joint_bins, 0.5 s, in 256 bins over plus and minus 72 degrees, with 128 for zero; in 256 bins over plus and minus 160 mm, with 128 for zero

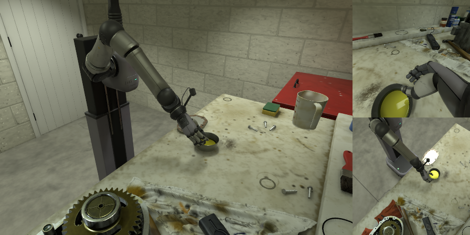R joints 135 13 8 98 33 14 21, 637 -149 73, 45 55 -71, 66 -74 -16, 19, tips 13 23 104, 18 55 105, 4 56 105, -10 56 102. Torso joints 763. Camera 957 -776 526, -51 72 -47, 81 58 0

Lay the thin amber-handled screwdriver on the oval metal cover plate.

128 128 128 128 128 128 128 187 127 101 128 124 155 127 129 113 97 129 110 94 128
